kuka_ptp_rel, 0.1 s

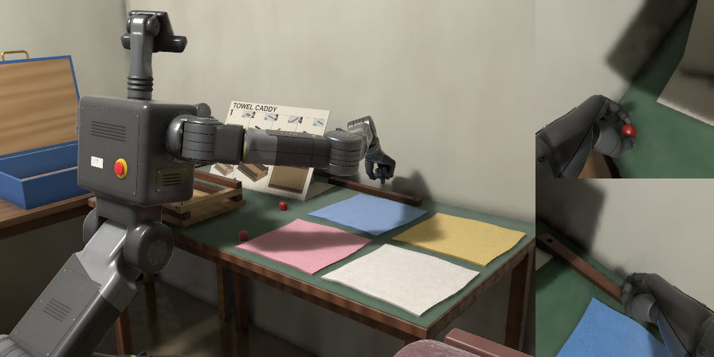R joints 88 48 -80 74 -117 60 -144, 668 -337 802, -4 1 -100, 100 -9 -4, 0, tips 32 78 94, 29 110 121, 5 41 64, -10 38 59, -22 38 54. L joints 89 39 -83 48 97 -49 -23, 711 336 779, 0 0 -100, -91 42 0, 19, tips 15 -28 125, 24 -63 126, 6 -62 126, -10 -40 66, -21 -39 59. Torso joints 182. Base. Camera -843 -1183 1349, 73 62 -29, 64 -77 -3

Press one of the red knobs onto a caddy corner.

R: PTP_REL {A1 0.42, A2 -0.07, A3 0.01, A4 0.53, A5 -0.49, A6 0.61, A7 0.89}
L: GRIP(1.9)
L: SET_thumb({thumb_x 0.9, thumb_y -12.3, thumb_z -3.6})
L: SET_index({index_x -0.9, index_y 6.4, index_z -1.3})
L: SET_middle({middle_x 0.0, middle_y 3.3, middle_z -1.8})
L: SET_ring({ring_x 0.1, ring_y 0.3, ring_z -1.5})
L: SET_little({little_x 0.0, little_y -0.3, little_z -1.0})
